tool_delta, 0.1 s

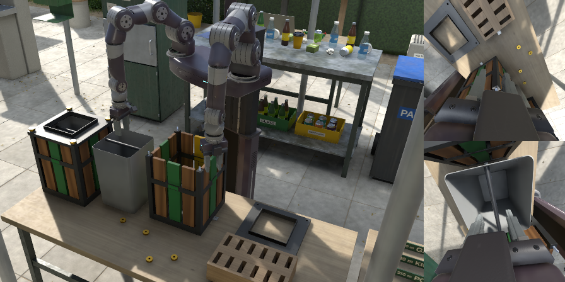R -386 929 1630, -1 100 0, 44 1 90, 50. L 24 903 1310, 0 100 0, -94 0 -34, 37. Base. Camera 1323, 1 51 86, 100 -2 0

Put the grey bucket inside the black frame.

R500501516500500500500 L500500500 B500500500
